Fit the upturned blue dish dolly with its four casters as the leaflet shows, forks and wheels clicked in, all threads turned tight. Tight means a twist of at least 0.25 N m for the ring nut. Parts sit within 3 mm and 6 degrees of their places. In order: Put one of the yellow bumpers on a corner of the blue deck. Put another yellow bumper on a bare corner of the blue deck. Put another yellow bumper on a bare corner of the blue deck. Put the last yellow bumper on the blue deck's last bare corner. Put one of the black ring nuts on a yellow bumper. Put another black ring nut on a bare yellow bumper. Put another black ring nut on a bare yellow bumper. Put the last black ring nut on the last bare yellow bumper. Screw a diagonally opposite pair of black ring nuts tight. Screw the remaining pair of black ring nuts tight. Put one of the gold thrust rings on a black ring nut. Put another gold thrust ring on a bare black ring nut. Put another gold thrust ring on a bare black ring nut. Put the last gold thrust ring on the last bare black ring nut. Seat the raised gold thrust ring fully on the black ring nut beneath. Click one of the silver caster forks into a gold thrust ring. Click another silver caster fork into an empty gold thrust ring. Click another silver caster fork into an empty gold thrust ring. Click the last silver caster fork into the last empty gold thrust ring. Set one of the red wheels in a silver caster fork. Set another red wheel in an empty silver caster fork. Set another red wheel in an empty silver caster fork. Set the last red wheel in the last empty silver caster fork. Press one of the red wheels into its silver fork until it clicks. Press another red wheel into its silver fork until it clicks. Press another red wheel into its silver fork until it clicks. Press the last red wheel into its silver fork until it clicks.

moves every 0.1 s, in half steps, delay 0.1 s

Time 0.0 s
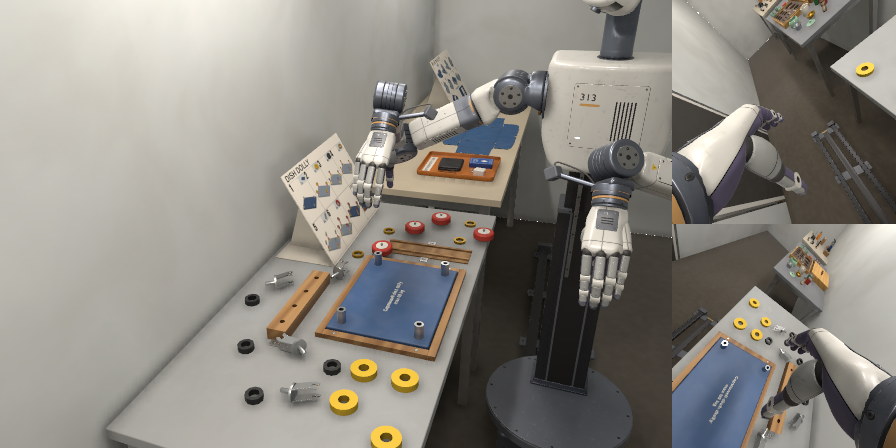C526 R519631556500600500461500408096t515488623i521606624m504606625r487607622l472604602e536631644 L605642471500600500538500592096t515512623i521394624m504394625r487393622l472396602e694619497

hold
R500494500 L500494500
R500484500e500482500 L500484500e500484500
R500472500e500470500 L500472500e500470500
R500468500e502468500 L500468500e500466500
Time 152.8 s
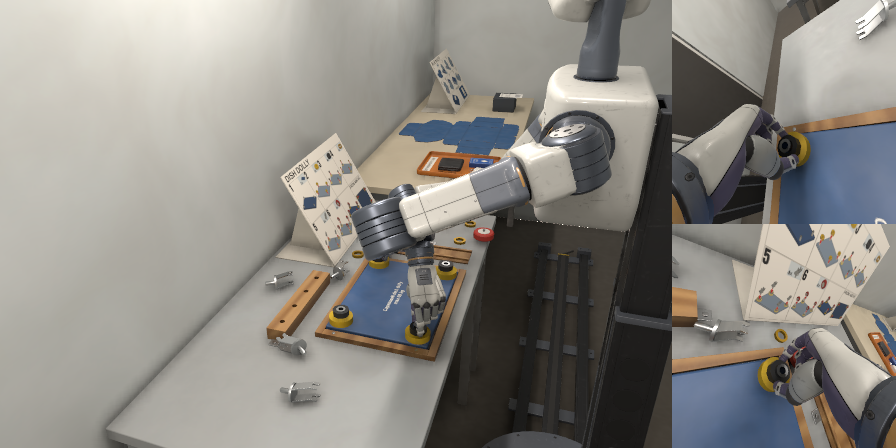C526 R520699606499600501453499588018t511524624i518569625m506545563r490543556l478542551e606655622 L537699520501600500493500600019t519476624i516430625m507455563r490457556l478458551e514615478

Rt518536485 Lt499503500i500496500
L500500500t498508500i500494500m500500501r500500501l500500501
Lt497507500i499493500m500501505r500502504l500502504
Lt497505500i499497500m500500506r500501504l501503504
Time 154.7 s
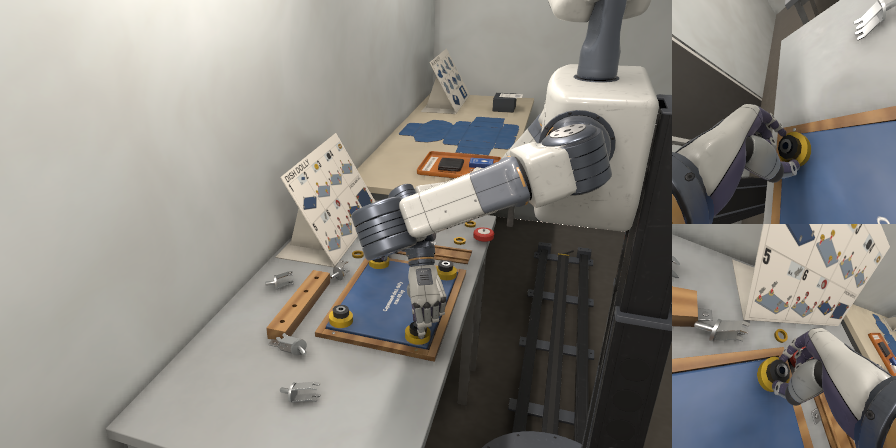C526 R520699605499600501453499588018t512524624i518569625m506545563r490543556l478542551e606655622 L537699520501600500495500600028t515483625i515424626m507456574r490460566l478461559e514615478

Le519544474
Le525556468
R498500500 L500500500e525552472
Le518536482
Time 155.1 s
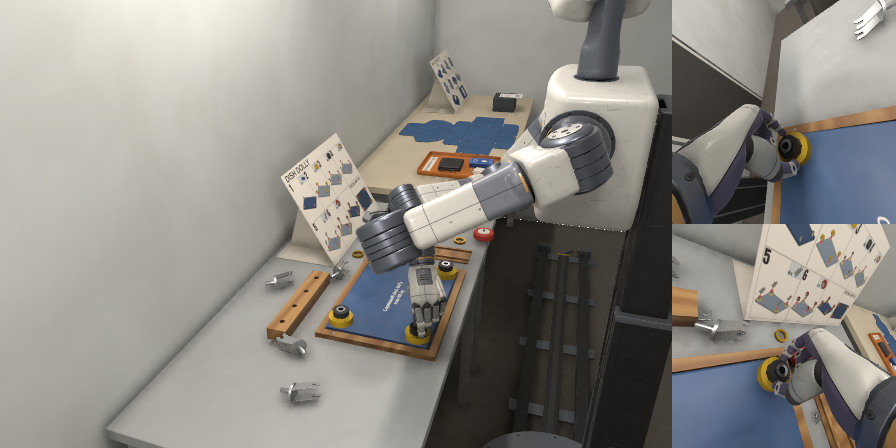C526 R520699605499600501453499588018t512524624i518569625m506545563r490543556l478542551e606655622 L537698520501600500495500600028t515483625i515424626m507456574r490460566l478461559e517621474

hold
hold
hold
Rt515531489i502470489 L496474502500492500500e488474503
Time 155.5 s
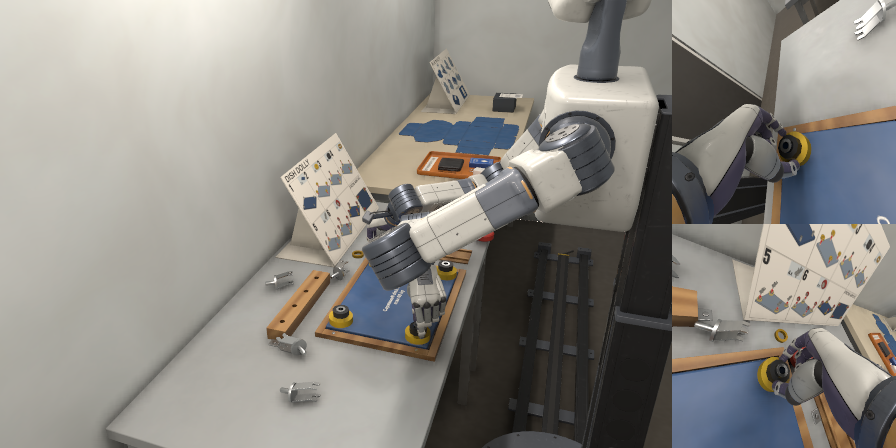C526 R520698605499600501453499588018t512524624i518569625m506545563r490543556l478542551e606656622 L537698520501600500495500600028t515483625i515424626m507456574r490460566l478461559e519626472

Rt508513497i500488497 L490450503500478500500e473444505
Rt500499500i499501500 L477452508500454500500e467424511
R496500498t498497500i496503500 L471476511500432500500e471426507
Rt499495500i498504500 L462492514500418500500e485454494
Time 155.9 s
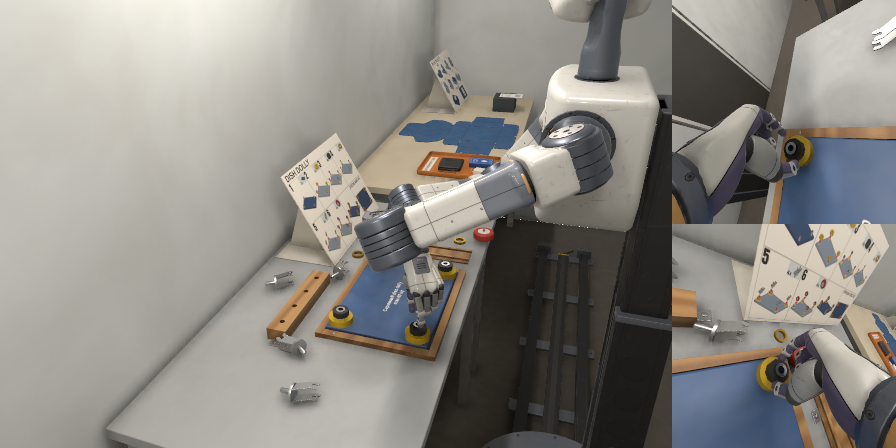C526 R520698606499600501453499588020t512522624i520570625m506545563r490543556l478542551e605656622 L535691521501600500475500597028t515483625i515424626m507456574r490460566l478461559e515618473

R500496500t502492500i498508500m500499504r500499504l500499503 L462494514500414500500e496482477
R504472498500494500500t503494500i497507500m500498507 L464494514500414498500e504502466
R506448497500484500500t503497500i497503500m500498508r500498507l501498506 L464494514502414498500e506506462
R515448495500460500500t502501500m500500506l501499504 L464496514502414500500
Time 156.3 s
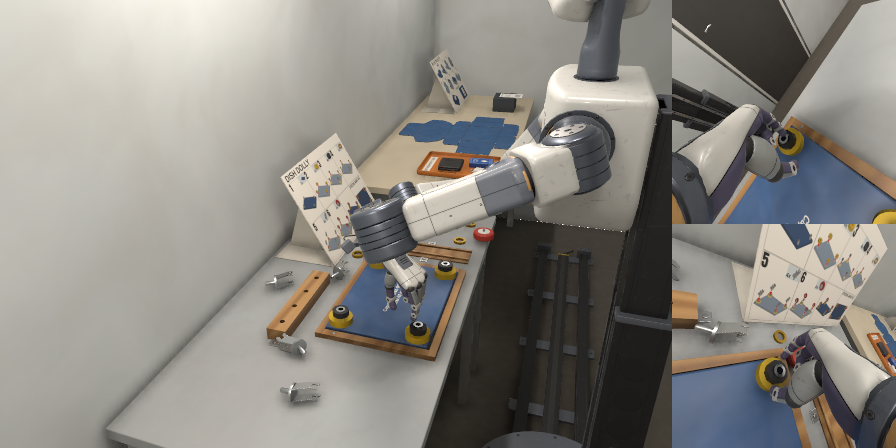C526 R520695605499600501452499588030t514515624i517578625m506543568r490542559l478541553e605655623 L528690524501600501427500568028t515483625i515424626m507456574r490460566l478461559e514612470

R525468493500436500500m500501505r500500504l500500503 L463496512500414500500
R533482489500418500500r500500502l500500502e558464580 L465496512500414500500
R533486487500414500500i499500500r500500502e558454582 L464494514500416500500
R532484487500412500500e554446580 L464494514502414500500
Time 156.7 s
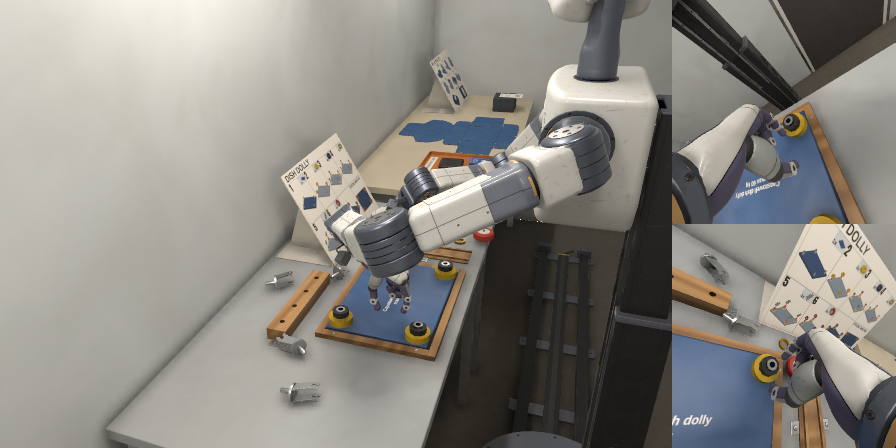C526 R525689603499600501416499554029t515516624i516577625m506544574r490541564l478540558e615649637 L520689527500600501401500511028t515483625i515424626m507456574r490460566l478461559e516614461

R530486485498414500500r500500502l501500501e549444571 L463496512502414500500
R530486487498414500500 L467498511500414500500
R532486487498414500500r500499501l501500501 L471500511500416500500
R532488487500414500500 L473500511500416500500
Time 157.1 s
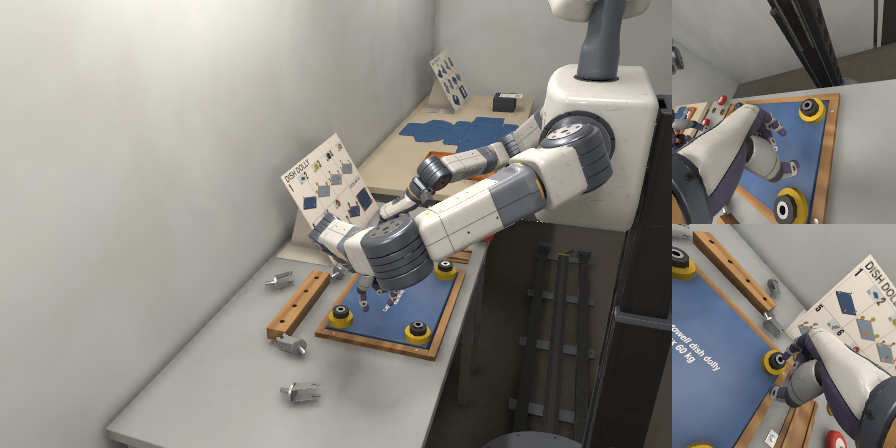C526 R530686601499600500400499508029t515516624i515577625m506544574r490541566l479540559e621641647 L514689529500600501408500462028t515483625i515424626m507456574r490460566l478461560e518614454

R532492487498412500500 L473502511500414500500
R530494487498414500500 L473502511502414500500
R529492489498414500500 L475504509502414500500
R529492489500414500500 L473502509500412500500
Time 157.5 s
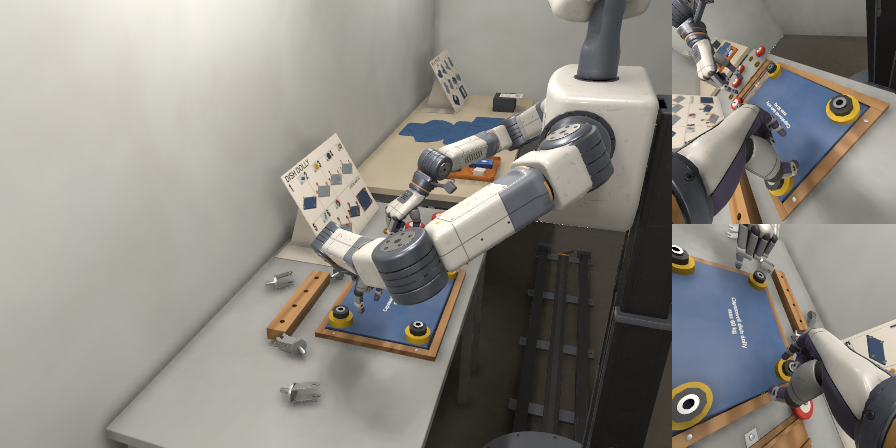C526 R536685598500600500412500453029t515516624i515577625m506544574r490540566l479540559e625629656 L509689531500600500443500418028t515483625i515424626m507456574r490460566l478461560e522615444

R529494489500414500500 L475502509500414500500e511482467
R529496489498414500500 L475502511500416500500
R528500487498416498500 L477502512500418500500e514504479
R528502487498418500500 L475500511502418500500e526536483
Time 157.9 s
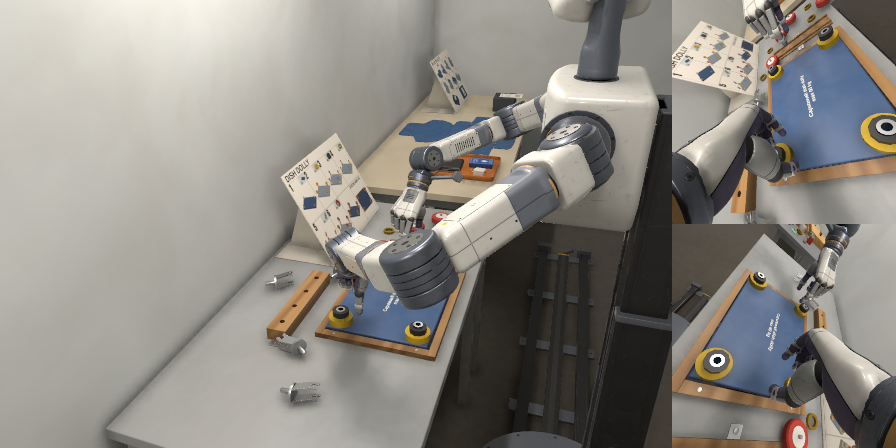C526 R542684596499600500451500413029t515516624i515577625m506544574r490540566l479540559e622622659 L504689533499600500495500400028t515483625i515424626m507456574r490460566l478461560e524612438

R528504487500416500500 L475502509502416500500e531554489
R530506487500416500500 L473502509500414500500
R530506487500414500500 L473502509500414500500
R532506487500414500500 L471502511500412500500
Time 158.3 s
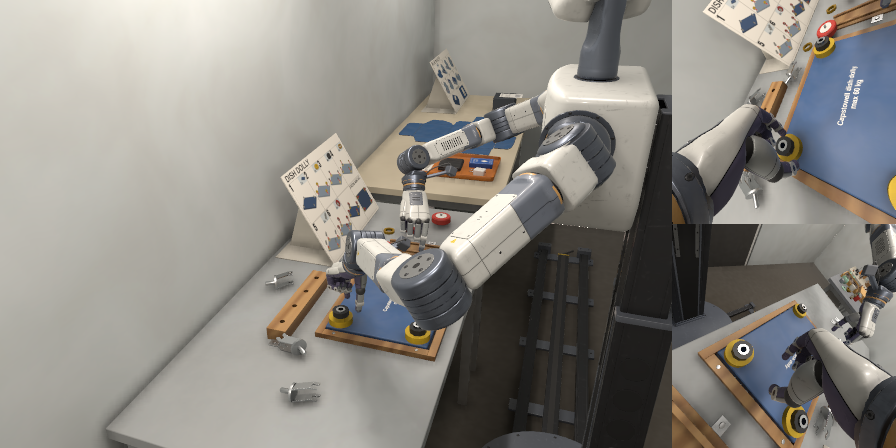C526 R548685593500600500510500401029t515516624i515577625m506544574r490540566l479540559e612624656 L498690535500600500554500416028t515483625i515424626m507456574r490460566l478461560e530622436

R529506489502414500500 L471504511500414500500
R530508487502414500500 L475510509500420500500
R530512487502414498500 L479520508498432502500
R530514487500414498500e445500470 L485532505498456502500
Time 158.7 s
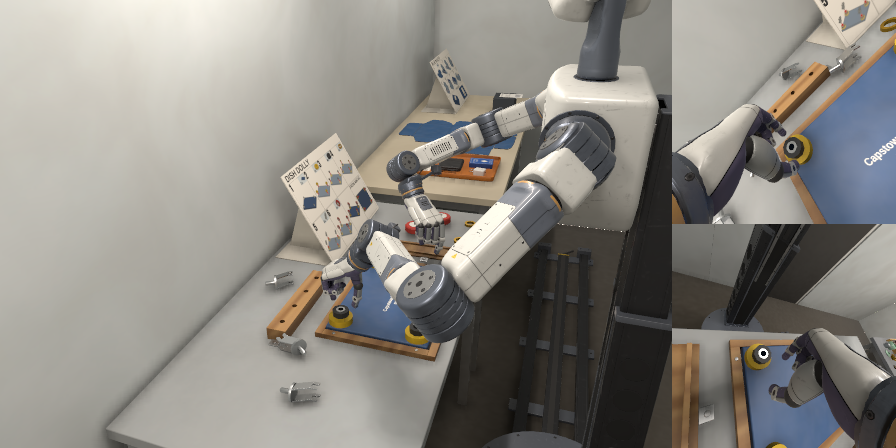C526 R554686591499600500557500418029t515516624i515577625m506544574r490540566l479540559e605625652 L494691537500600501586500449028t515483625i515424626m507456574r490460566l478461560e532631442

R530514487500414500500e447498470 L494542503498480500500
R530514487500416500500e453498471 L498534498
R532514485502418500500
R527520489502424500500
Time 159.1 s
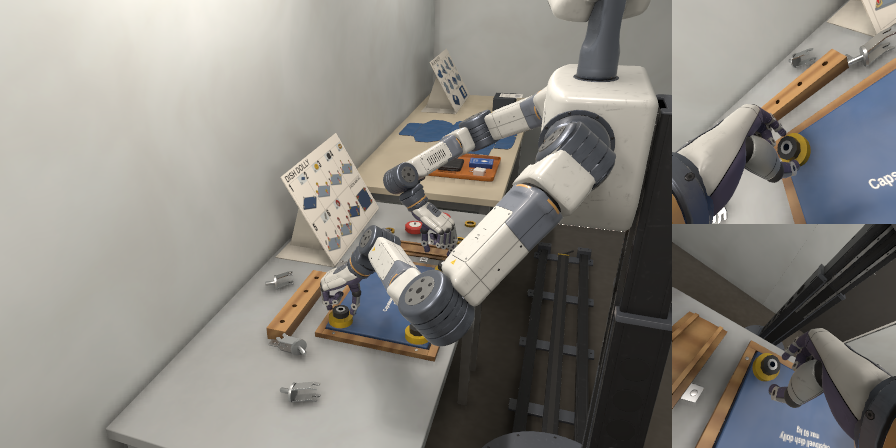C526 R559689588500600500592500461029t515516624i515577625m506544574r490540566l479540559e595625647 L492697538500600500592500461028t515483625i515424626m507456574r490460566l478461560e533636447

R523526490500436500500
R515536494500458500500
R506542497
R502534500
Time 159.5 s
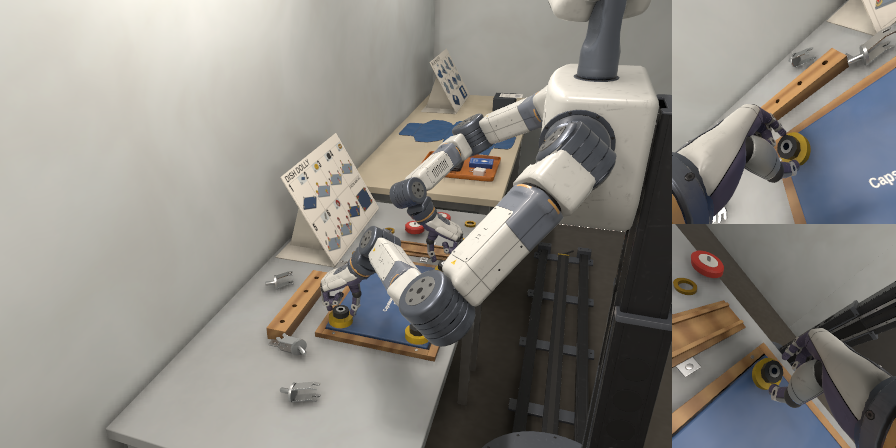C526 R563694587499600500600501498029t515516624i515577625m506544574r490540566l479540559e589627642 L493697537500600500592500461028t515483625i515424626m507456574r490460566l478461560e533636447

hold
R500504500500500500500
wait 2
R500500502500504500500t500509500i500490500 L500502502500504500500t500490500i500510500
R501500506500516500500t500511500i500488500 L500502502500514500500t500488500i500512500
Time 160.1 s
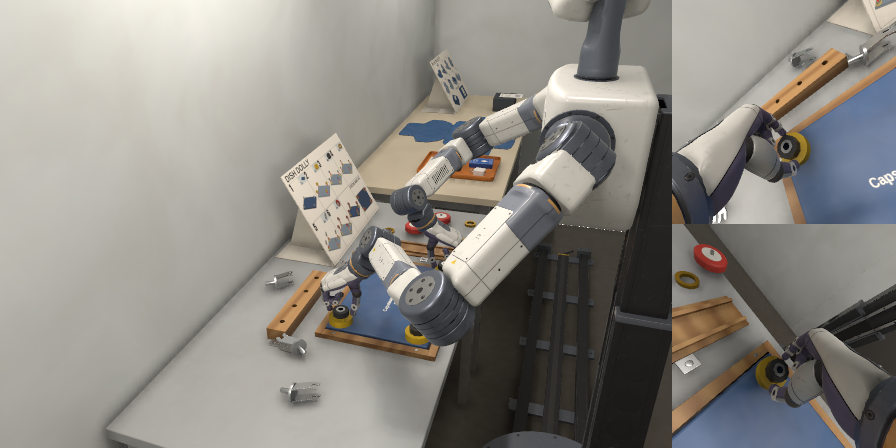C526 R563697587500600500600500498029t515516624i515577625m506544574r490540566l479540559e589628641 L493697537500600500592500461028t515483625i515424626m507456574r490460566l478461560e533636447

R501500506500552500500t500511501i500489500 L500502502500550500500t500498500i500503500e487466474
R502500504500586500500t501501500i501496499 L502502500500586500500t500495498i501506498m500500499l501500499
R502500502500598500500t502507498i501490497m500500498r500501498l500500499 L500502500500600500500t500489497i502512496m500500497r500500497l501500497
R500500500500588500500t503514496i502485495m500500497r500500497l500500497e561500537 L500500500502590500500t501484496i503518495e461424488
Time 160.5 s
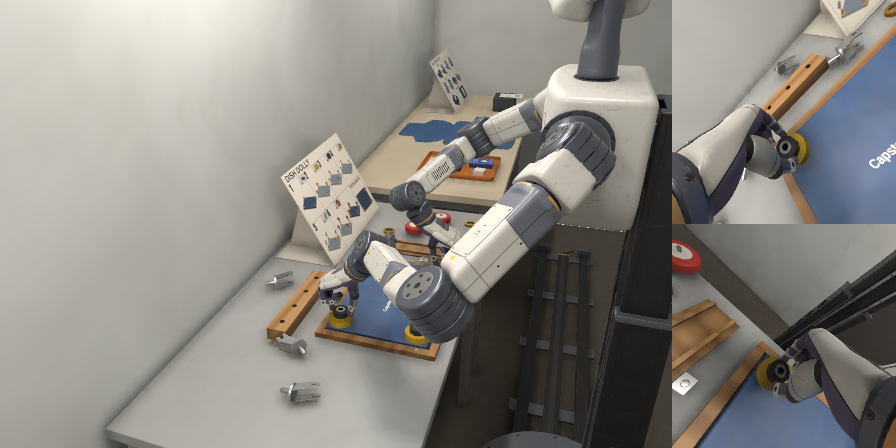C526 R563697587500600500595500470020t514522625i515571626m506544574r490540566l479540559e595629644 L493698538500600499577499437020t516478625i515428626m507456574r490460566l479461559e531631443

R500500500500580500500t502513497i501487497 L500498500502580500500m500500497
R498498500500574500500m500500497r500500497 L500498500500574500500t501484496m500500497r500500497l501500497
R500498500498568500500t502510498i501489498m500500497r500500497l501501498 L500498500500570500500m500500497
R500498500498566500500t502506499i501493499m500500497l501501498 L498498500500568500500m500500497r500500497
